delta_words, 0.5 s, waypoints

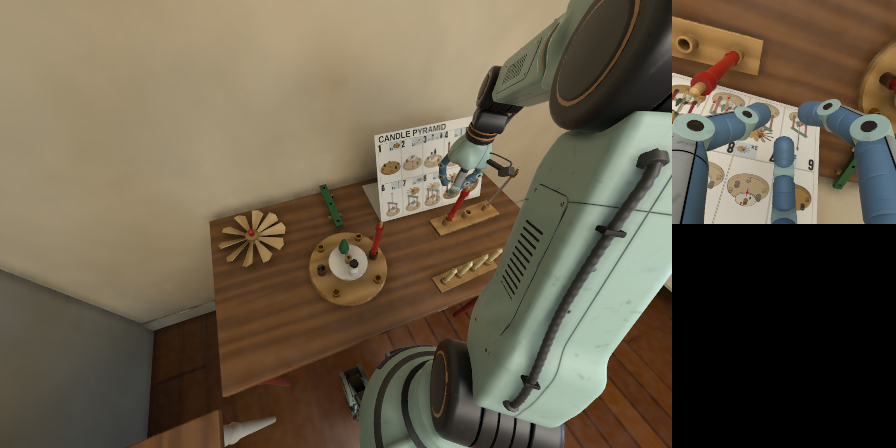R 315 481 468, -1 100 -2, -99 -1 -10, 26, tips 0 -21 146, 18 11 147, -18 10 146. Base. Camera 725, 0 81 58, 100 0 0

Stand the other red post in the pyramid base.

R right 77 down 12 away 40 tipright 1 open 1t500500500i500500499m499501500 B500500500
